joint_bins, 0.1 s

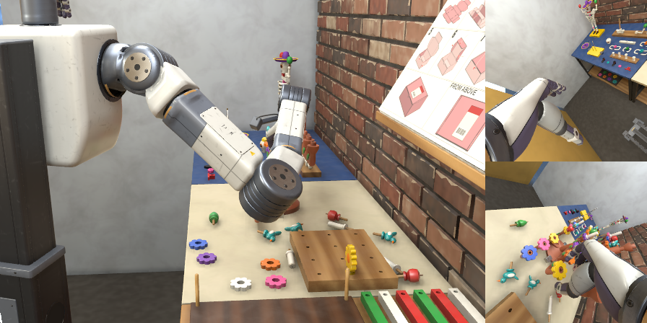R joints -16 48 30 120 69 -75 -39, 431 -430 201, 19 -17 -97, 76 64 4, 33, tips 14 14 125, 15 79 126, 7 44 69, -10 41 60, -22 40 54. L joints 120 54 -78 92 86 -97 37, 549 299 587, 0 0 -100, -100 0 0, 96, tips 15 12 123, 21 -106 124, 4 -106 125, -13 -107 122, -28 -104 102. Torso joints 759. Base. Camera -920 -696 601, 93 26 -28, 27 -96 -1

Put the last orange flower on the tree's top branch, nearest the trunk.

117 115 142 130 138 127 122 88 129 129 128 128 128 128 128 128 129 128 128 128 127 128 129 128 128 128 128 128 128 128 255 128 128 128 128 128 128 128 128 128 128 128 128 128 128 128 128 128 128 128
